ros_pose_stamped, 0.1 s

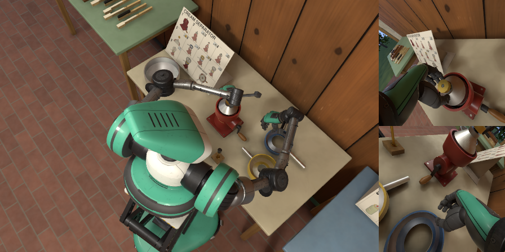R 575 -232 71, -2 -17 -98, 2 98 -17, 21, tips 15 29 124, 21 65 126, 4 65 125, -13 66 122, -28 68 109. L 518 -8 221, -1 -2 -100, -76 -65 2, 40, tips 15 -20 124, 21 -76 126, 4 -74 125, -12 -74 121, -28 -76 110. Base. Camera -249 -277 1502, 38 25 -89, 56 -83 1
right_pose: {position: {x: 0.5751, y: -0.2320, z: 0.0714}, orientation: {x: -0.012, y: -0.996, z: 0.087, w: 0.007}}
right_gripper: {position: 0.0213}
right_thumb: {thumb_x: 0.0148, thumb_y: 0.0288, thumb_z: 0.1243}
right_index: {index_x: 0.0213, index_y: 0.0650, index_z: 0.1257}
right_middle: {middle_x: 0.0041, middle_y: 0.0653, middle_z: 0.1251}
right_ring: {ring_x: -0.0125, ring_y: 0.0660, ring_z: 0.1220}
right_little: {little_x: -0.0278, little_y: 0.0680, little_z: 0.1095}
left_pose: {position: {x: 0.5176, y: -0.0078, z: 0.2210}, orientation: {x: 0.909, y: -0.418, z: -0.002, w: 0.012}}
left_gripper: {position: 0.0402}
left_thumb: {thumb_x: 0.0152, thumb_y: -0.0199, thumb_z: 0.1244}
left_index: {index_x: 0.0212, index_y: -0.0760, index_z: 0.1256}
left_middle: {middle_x: 0.0042, middle_y: -0.0744, middle_z: 0.1251}
left_ring: {ring_x: -0.0125, ring_y: -0.0739, ring_z: 0.1215}
left_little: {little_x: -0.0275, little_y: -0.0763, little_z: 0.1096}
base: {forward: 0.0000, left: 0.0000, turn_left: 0.000}

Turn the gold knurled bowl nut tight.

right_pose: {position: {x: 0.5749, y: -0.2319, z: 0.0719}, orientation: {x: -0.012, y: -0.996, z: 0.086, w: 0.007}}
right_gripper: {position: 0.0215}
right_thumb: {thumb_x: 0.0146, thumb_y: 0.0287, thumb_z: 0.1244}
right_index: {index_x: 0.0213, index_y: 0.0652, index_z: 0.1258}
right_middle: {middle_x: 0.0041, middle_y: 0.0654, middle_z: 0.1252}
right_ring: {ring_x: -0.0126, ring_y: 0.0659, ring_z: 0.1220}
right_little: {little_x: -0.0277, little_y: 0.0679, little_z: 0.1094}
left_pose: {position: {x: 0.5174, y: -0.0066, z: 0.2226}, orientation: {x: 0.934, y: -0.357, z: -0.002, w: 0.012}}
left_gripper: {position: 0.0346}
left_thumb: {thumb_x: 0.0151, thumb_y: -0.0241, thumb_z: 0.1244}
left_index: {index_x: 0.0212, index_y: -0.0750, index_z: 0.1256}
left_middle: {middle_x: 0.0042, middle_y: -0.0754, middle_z: 0.1251}
left_ring: {ring_x: -0.0125, ring_y: -0.0695, ring_z: 0.1215}
left_little: {little_x: -0.0275, little_y: -0.0737, little_z: 0.1096}
base: {forward: -0.0001, left: 0.0000, turn_left: 0.000}
